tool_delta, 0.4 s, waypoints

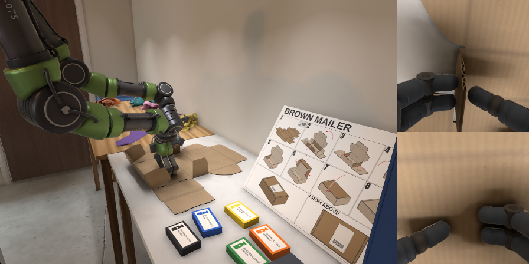R -124 442 815, 4 100 4, 57 1 -82, 28, tips 0 -21 125, 12 24 128, -12 25 127. L -109 404 979, 3 100 -2, 52 -3 -85, 10, tips 0 14 130, 12 -13 131, -12 -14 131. Base. Camera 1222, 0 32 95, 100 1 0

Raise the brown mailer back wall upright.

R496501512499500500506t500496504i500501502m500501503 L501493505504500500490t500492500i500508500m500508500 B500500500
